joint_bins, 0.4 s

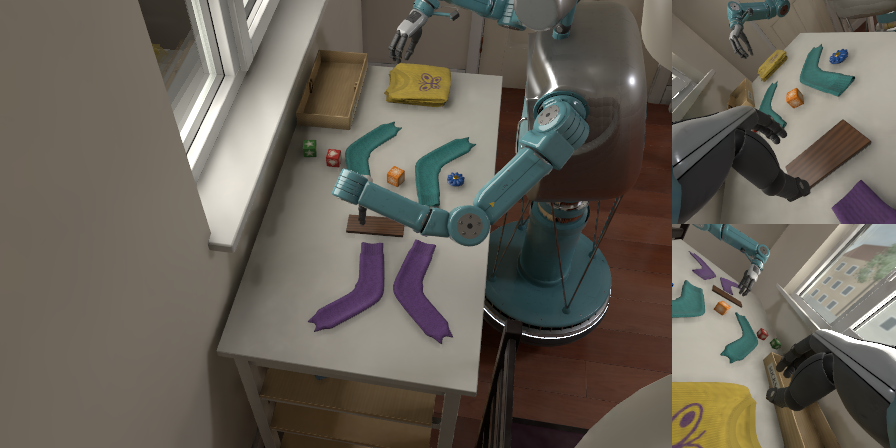R joints 35 49 -7 112 86 -69 -28, 519 -242 145, 19 28 -94, 54 77 34, 28, tips 15 25 124, 21 68 125, 4 68 125. L joints 59 44 -27 76 89 -97 -70, 542 310 78, 0 -1 -100, -5 100 -1, 72, tips 15 -3 124, 21 -91 125, 4 -90 125. Torso joints 207. Base. Camera 309 1461 1423, 17 -62 -77, -98 -19 -6

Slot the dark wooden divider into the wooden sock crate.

128 128 128 128 128 128 128 74 128 128 128 128 128 128 128 128 128 116 123 126 122 122 141 116 192 128 128 128 128 128 128 128 128 128 128 128 128 128
